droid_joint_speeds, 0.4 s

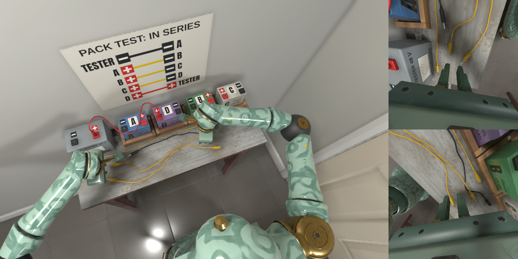R joints 105 31 -83 100 -134 122 -40, 535 -130 101, 4 -4 -100, 92 -40 5, 18. L joints 108 56 -87 110 -132 107 -80, 546 271 99, 20 3 -98, -96 18 -20, 18. Torso joints 195. Base. Camera 255 54 922, 36 -17 -92, -36 -93 4

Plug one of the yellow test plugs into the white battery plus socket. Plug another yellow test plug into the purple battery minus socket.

[0.16, -0.13, -0.48, -0.08, -0.03, 0.29, -0.27, 0.84, 0.16, -0.24, -0.44, 0.16, -0.40, 0.29, -0.22, 0.84, 0.000, 0.000, 0.000, 0.000]
